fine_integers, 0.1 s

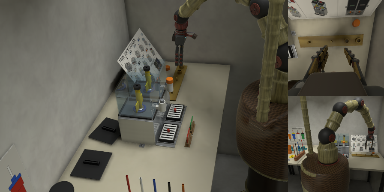R 727 -4 142, 4 4 -100, 64 -77 -1, 61. Base. Camera -666 1104 1164, 70 -42 -58, -57 -82 -10
72730,-448,14164,-29300,-10521,-842,6078,0,0,0

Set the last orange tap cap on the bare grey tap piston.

78054,-1297,11355,-29386,-10530,-1022,6076,-2,1,-1
